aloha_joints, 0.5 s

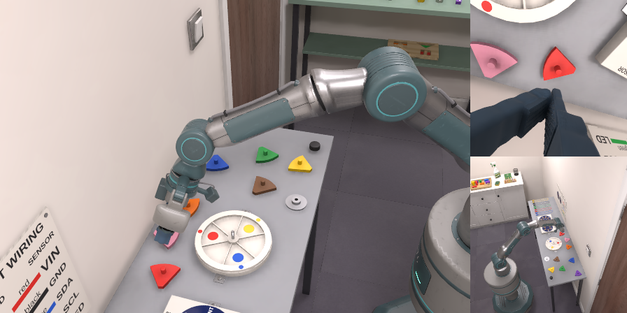R joints -10 44 70 17 44 -4, 776 190 100, 34 27 -90, -12 96 25, 0. Torso joints 51. Camera 466 822 910, 16 -74 -65, -98 -18 -4
[-0.183, 0.768, 1.218, 0.301, 0.773, -0.073, 0.00, 0.051]

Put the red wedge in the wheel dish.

[-0.242, 0.817, 1.128, 0.131, 0.808, 0.499, 0.19, 0.051]
